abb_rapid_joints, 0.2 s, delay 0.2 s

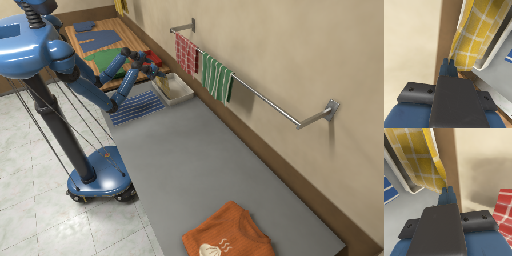R joints -21 20 109 -18 -76 -74, 666 -64 263, 83 0 -56, 56 0 83, 3. L joints -6 17 115 -5 -76 -86, 666 176 263, 83 0 -56, -56 0 -83, 3. Torso joints 677. Base. Camera 129 -1434 1133, 35 62 -70, 87 -50 -1
T_ROB_R: MoveAbsJ [-20.7,20.4,109.3,-17.5,-76.1,-73.7], vmax, fine, tool0;
T_ROB_R: g_MoveTo 2.8;
T_ROB_L: MoveAbsJ [-5.6,17.0,114.6,-4.7,-75.8,-85.6], vmax, fine, tool0;
T_ROB_L: g_MoveTo 2.6;
Set_torso [676.9];
Set_base [0.0,0.0,0.0];

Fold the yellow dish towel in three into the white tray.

T_ROB_R: g_MoveTo 4.6;
T_ROB_L: MoveAbsJ [-5.6,17.0,114.7,-4.7,-75.9,-85.6], vmax, fine, tool0;
T_ROB_L: g_MoveTo 0.0;
Set_base [-0.2,0.0,0.0];
